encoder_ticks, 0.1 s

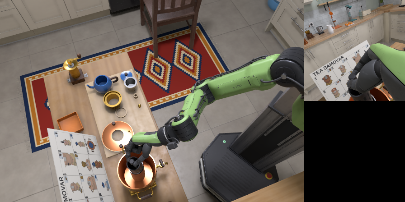R joints 16 35 118 -86 101, 577 -381 380, 73 13 -67, 18 -98 2, 3, tips 16 35 124, 15 62 125, 7 45 63, -10 43 55. Torso joints 839. Camera 677 -189 1249, -33 -31 -89, -67 74 -1
2228,2449,3387,1070,3202,3,16,35,124,15,62,125,7,45,63,-10,43,55,839

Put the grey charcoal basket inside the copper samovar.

2236,2443,3376,1068,3175,0,19,55,117,19,42,118,7,45,63,-10,43,55,839
